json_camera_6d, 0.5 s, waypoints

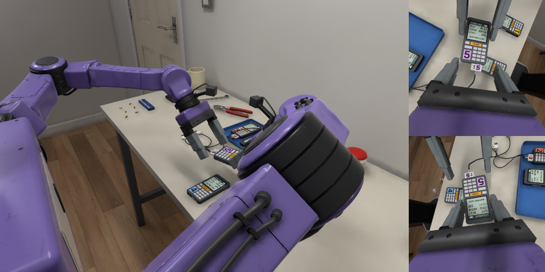R 97 53 737, -49 45 75, 63 -42 66, 59. L 24 30 778, 51 86 5, -63 41 -66, 80. Camera 1299, -4 -86 -50
{"right": {"position": [0.097, 0.053, 0.737], "rotation": [-0.606, -0.792, 0.075, 0.627, -0.417, 0.658], "gripper": 0.059}, "left": {"position": [0.024, 0.030, 0.778], "rotation": [0.589, -0.299, -0.751, -0.631, 0.411, -0.658], "gripper": 0.080}}

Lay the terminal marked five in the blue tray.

{"right": {"position": [0.097, 0.052, 0.736], "rotation": [-0.605, -0.793, 0.074, 0.627, -0.417, 0.658], "gripper": 0.049}, "left": {"position": [0.055, 0.037, 0.766], "rotation": [0.538, -0.376, -0.755, -0.631, 0.414, -0.656], "gripper": 0.080}}
